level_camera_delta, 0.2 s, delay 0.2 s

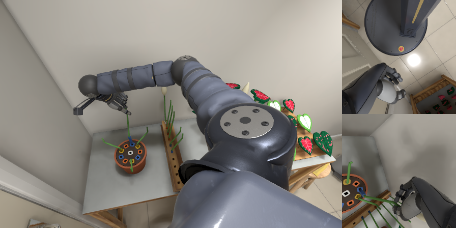R -196 540 492, 61 79 -4, -42 36 83, 0, tips 13 25 124, 21 42 117, 5 35 96, -9 33 67, -20 34 63. L -51 1042 -416, 22 59 -78, 9 -80 -59, 21, tips 15 -29 124, 21 -64 125, 4 -65 125, -12 -65 122, -28 -67 109. Base. Head -56 49. Camera 1636, 0 75 66, 100 0 0

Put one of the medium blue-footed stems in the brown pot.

R499505500501499501500t500507499i499498499m500499500r499500500l501500500 L500500500500500500501t500500500i500500500m500500501l500500500 B500500500
